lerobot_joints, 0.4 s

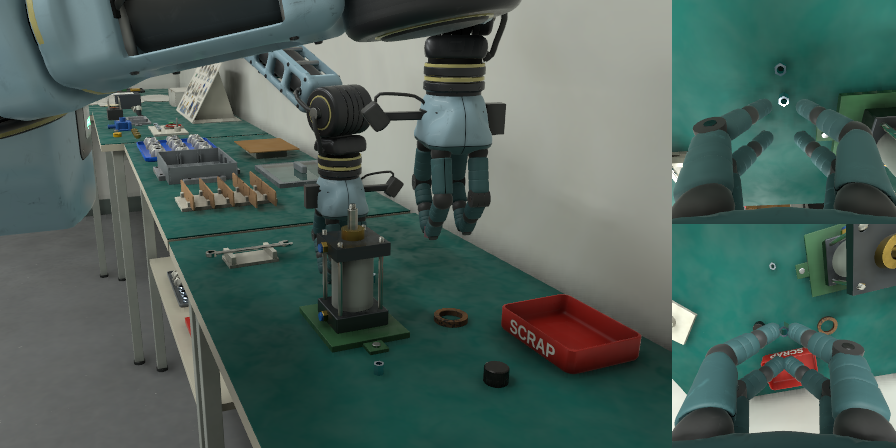R joints 106 41 -103 103 101 -86 -16, 466 -147 160, 0 0 -100, 23 97 0, 5, tips 19 -10 130, 19 10 131, -19 6 129, -19 -6 129. L joints 101 28 -120 103 -85 64 -24, 439 93 29, 0 0 -100, -9 -100 0, 22, tips 18 19 131, 19 -19 131, -19 -19 131, -19 19 131. Torso joints 657. Base. Camera 120 -714 359, 35 89 -29, 93 -36 -1
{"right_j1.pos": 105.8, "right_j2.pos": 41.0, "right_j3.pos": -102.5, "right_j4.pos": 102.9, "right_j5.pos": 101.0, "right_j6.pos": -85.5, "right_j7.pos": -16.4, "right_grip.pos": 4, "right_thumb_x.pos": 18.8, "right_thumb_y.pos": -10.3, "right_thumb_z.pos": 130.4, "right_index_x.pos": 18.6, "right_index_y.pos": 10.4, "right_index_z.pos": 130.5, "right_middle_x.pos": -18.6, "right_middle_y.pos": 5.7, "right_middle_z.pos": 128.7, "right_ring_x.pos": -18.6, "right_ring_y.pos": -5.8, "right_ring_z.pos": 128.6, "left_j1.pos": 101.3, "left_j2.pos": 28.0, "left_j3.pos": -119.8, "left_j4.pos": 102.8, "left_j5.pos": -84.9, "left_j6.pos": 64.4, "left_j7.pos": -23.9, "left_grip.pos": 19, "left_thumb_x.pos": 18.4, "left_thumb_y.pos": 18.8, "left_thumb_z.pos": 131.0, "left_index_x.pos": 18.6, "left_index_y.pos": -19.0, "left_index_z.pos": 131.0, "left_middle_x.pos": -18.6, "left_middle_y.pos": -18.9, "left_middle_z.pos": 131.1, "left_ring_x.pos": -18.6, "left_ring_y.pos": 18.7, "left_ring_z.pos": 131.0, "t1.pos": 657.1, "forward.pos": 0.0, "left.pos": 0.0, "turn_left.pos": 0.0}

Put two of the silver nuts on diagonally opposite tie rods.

{"right_j1.pos": 103.0, "right_j2.pos": 27.1, "right_j3.pos": -101.2, "right_j4.pos": 98.4, "right_j5.pos": 100.6, "right_j6.pos": -82.9, "right_j7.pos": -19.7, "right_grip.pos": 0, "right_thumb_x.pos": 18.8, "right_thumb_y.pos": -0.4, "right_thumb_z.pos": 126.4, "right_index_x.pos": 18.6, "right_index_y.pos": -5.6, "right_index_z.pos": 122.5, "right_middle_x.pos": -18.6, "right_middle_y.pos": -4.2, "right_middle_z.pos": 123.8, "right_ring_x.pos": -18.6, "right_ring_y.pos": 3.5, "right_ring_z.pos": 123.7, "left_j1.pos": 99.7, "left_j2.pos": 27.9, "left_j3.pos": -120.5, "left_j4.pos": 102.2, "left_j5.pos": -86.4, "left_j6.pos": 62.6, "left_j7.pos": -25.6, "left_grip.pos": 10, "left_thumb_x.pos": 18.4, "left_thumb_y.pos": 13.8, "left_thumb_z.pos": 131.0, "left_index_x.pos": 18.6, "left_index_y.pos": -14.0, "left_index_z.pos": 131.0, "left_middle_x.pos": -18.6, "left_middle_y.pos": -13.9, "left_middle_z.pos": 131.1, "left_ring_x.pos": -18.6, "left_ring_y.pos": 13.7, "left_ring_z.pos": 131.0, "t1.pos": 657.8, "forward.pos": 0.0, "left.pos": 0.0, "turn_left.pos": 0.0}
